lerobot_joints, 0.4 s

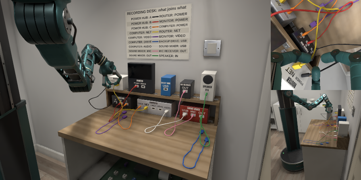R joints -89 46 77 -50 -101 -104, 200 566 182, 17 26 -95, -99 6 -16, 24, tips 0 -20 137, 18 10 137, -18 10 136. Torso joints 652. Base. Camera 261 -478 430, 8 96 -26, 100 -8 -2
{"j1.pos": -88.6, "j2.pos": 46.5, "j3.pos": 76.7, "j4.pos": -50.4, "j5.pos": -101.2, "j6.pos": -103.9, "grip.pos": 16, "thumb_x.pos": 0.0, "thumb_y.pos": -20.0, "thumb_z.pos": 136.7, "index_x.pos": 18.0, "index_y.pos": 10.4, "index_z.pos": 136.8, "middle_x.pos": -17.6, "middle_y.pos": 10.2, "middle_z.pos": 136.1, "t1.pos": 652.3, "forward.pos": 0.0, "left.pos": 0.0, "turn_left.pos": 0.0}

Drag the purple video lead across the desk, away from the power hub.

{"j1.pos": -88.6, "j2.pos": 45.4, "j3.pos": 75.8, "j4.pos": -50.2, "j5.pos": -99.9, "j6.pos": -102.3, "grip.pos": 16, "thumb_x.pos": 0.0, "thumb_y.pos": -20.5, "thumb_z.pos": 136.0, "index_x.pos": 18.5, "index_y.pos": 10.0, "index_z.pos": 136.6, "middle_x.pos": -18.3, "middle_y.pos": 10.6, "middle_z.pos": 136.4, "t1.pos": 664.4, "forward.pos": 0.0, "left.pos": 0.0, "turn_left.pos": 0.0}
